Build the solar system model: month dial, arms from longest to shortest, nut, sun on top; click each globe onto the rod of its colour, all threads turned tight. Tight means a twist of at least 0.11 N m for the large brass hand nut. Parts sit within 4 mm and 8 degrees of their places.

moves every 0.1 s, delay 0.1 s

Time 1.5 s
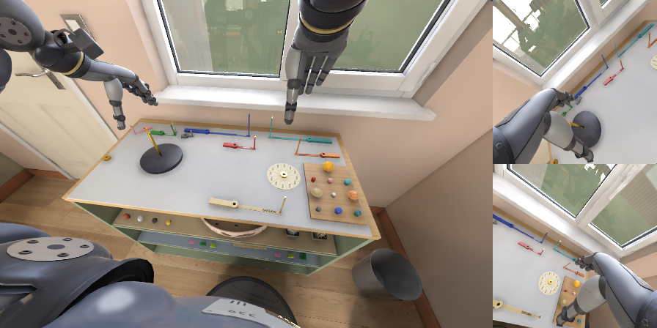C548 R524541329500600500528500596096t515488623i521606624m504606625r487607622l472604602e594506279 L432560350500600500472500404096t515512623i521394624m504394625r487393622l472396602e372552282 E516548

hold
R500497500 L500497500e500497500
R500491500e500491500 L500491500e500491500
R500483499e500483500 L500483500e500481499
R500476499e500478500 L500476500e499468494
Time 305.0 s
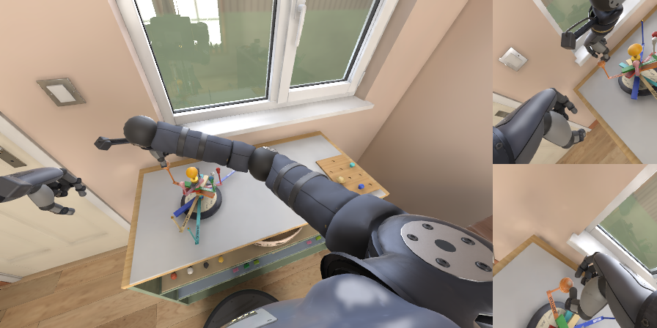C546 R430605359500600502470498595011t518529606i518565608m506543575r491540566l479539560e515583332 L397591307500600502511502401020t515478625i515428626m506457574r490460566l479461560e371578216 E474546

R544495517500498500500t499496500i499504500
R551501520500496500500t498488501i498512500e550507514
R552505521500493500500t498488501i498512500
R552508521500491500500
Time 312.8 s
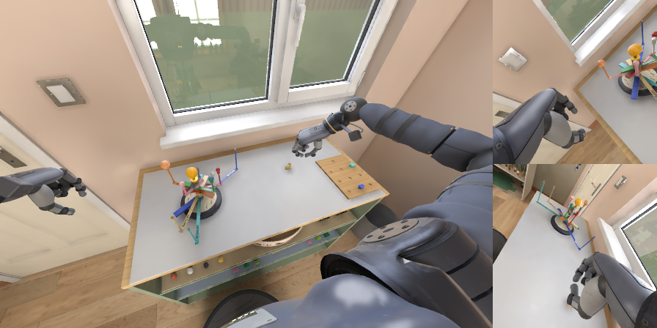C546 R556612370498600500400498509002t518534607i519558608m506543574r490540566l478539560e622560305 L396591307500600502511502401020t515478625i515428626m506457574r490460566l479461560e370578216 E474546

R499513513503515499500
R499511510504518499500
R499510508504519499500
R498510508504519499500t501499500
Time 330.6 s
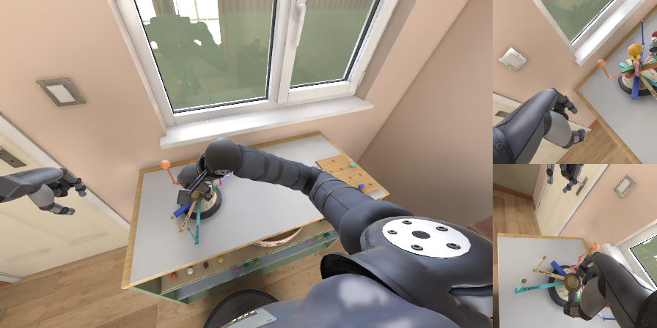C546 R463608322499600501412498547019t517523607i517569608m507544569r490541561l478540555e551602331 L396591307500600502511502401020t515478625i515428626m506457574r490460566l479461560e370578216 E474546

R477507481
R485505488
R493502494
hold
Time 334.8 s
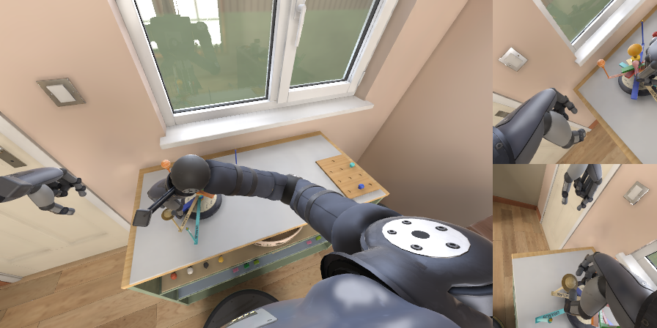C546 R448610311494600493412498547016t517526606i517569607m506544573r490540565l479539559e536605327 L396591307500600502511502401020t515478625i515428626m506457574r490460566l479461560e370578216 E474546

Rt500502500i500495500
Ri501495500
Rt501502500i501495500
Rt501503500i501495500
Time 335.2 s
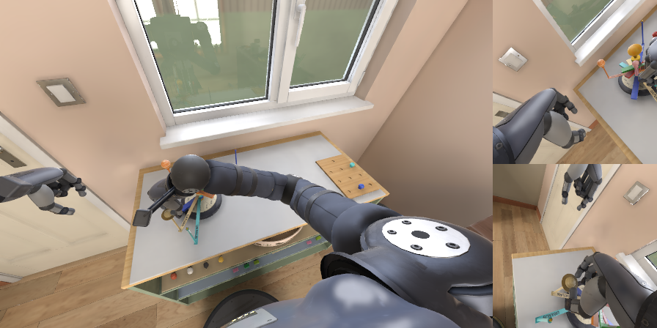C546 R448610311494600493412498547010t517529606i518564608m506544574r490540566l479539560e536605327 L396591307500600502511502401020t515478625i515428626m506457574r490460566l479461560e370578216 E474546

Rt500503500i500495500
Rt500503500i500495500
Rt500503500i501495500
Rt500503500i501495500
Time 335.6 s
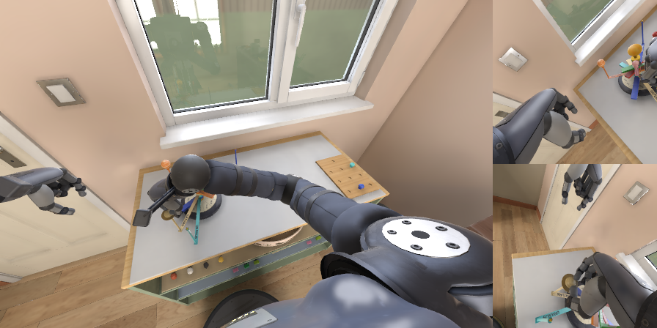C546 R448610311494600493412498547004t518532607i518558608m506544574r490540566l479539560e536605327 L396591307500600502511502401020t515478625i515428626m506457574r490460566l479461560e370578216 E474546

Rt500503500i501495500
Rt500503500i500496500
Rt500503500
Rt500504500
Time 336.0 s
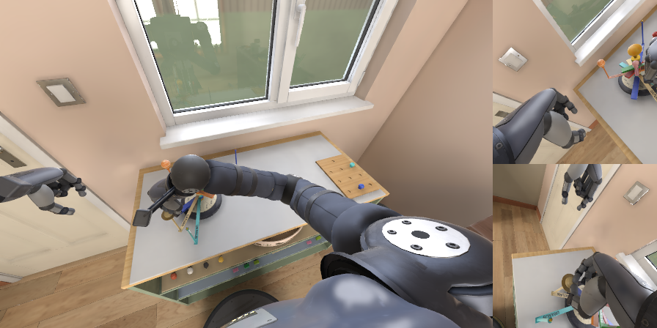C546 R448610311494600493412498547000t518536607i519552608m506544574r490540566l479539560e536605327 L396591307500600502511502401020t515478625i515428626m506457574r490460566l479461560e370578216 E474546

R500504498t500504500
R499509496t500505499
R499513495t500502498i500497498
R499514495t500502498i501497498m500500497r500500498l500500498
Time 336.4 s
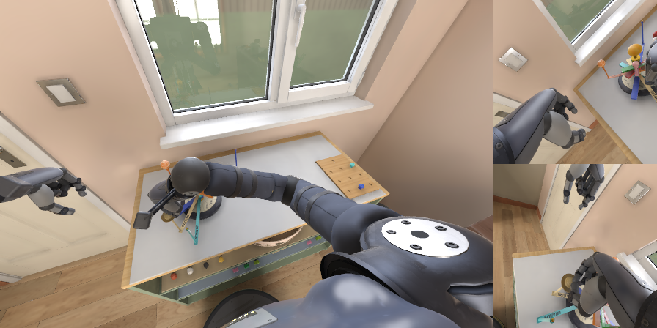C546 R447612310494600493412497547000t518540607i519552608m506544574r490540566l479539560e537607326 L396591307500600502511502401020t515478625i515428626m506457574r490460566l479461560e370578216 E474546

R500516496r500500497l500500497
R501518498t501504498i501496499m500500497
R501518498t502514493i502488494m500500497r500500497l500500498
Rt504523486i504481488m500500497r500500497l500500498
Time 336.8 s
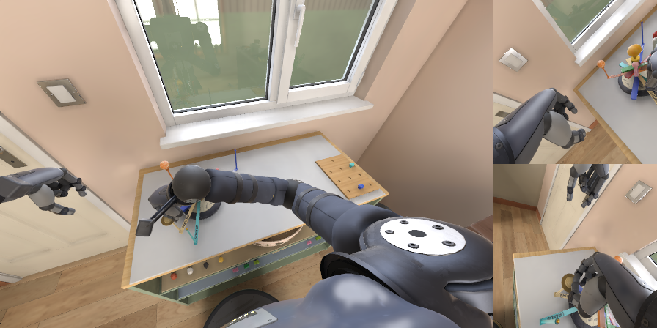C546 R446614309492599494412495547000t518539605i520550605m506544571r490540564l479539557e537609325 L396591307500600502511502401020t515478625i515428626m506457574r490460566l479461560e370578216 E474546

R501510500t504525483i504478485m500500497l501501498e502499501
R502501502t504525484r500500498
R501496503t503519488i504483489r500500499
R501493504t501506497i501497497m500500502r500500502l500500502
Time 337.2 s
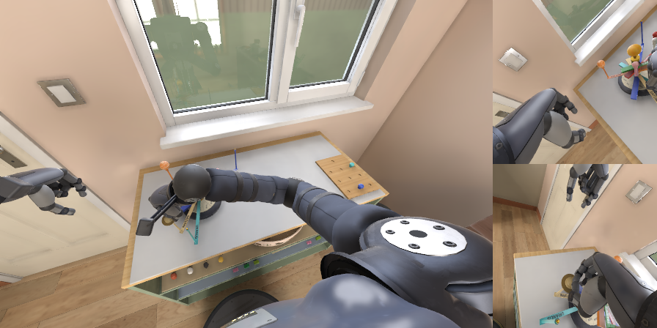C546 R447614309493600493412497547000t518540605i520550606m506544568r491540561l479540555e538607326 L396591307500600502511502401020t515478625i515428626m506457574r490460566l479461560e370578216 E474546

R501490505t500494500i498510500r500499503l500500503
R502489504t500491501i498513501r500500502
R501492503m500500505r500500502l500500502
Ri499505501m500500502r500500502
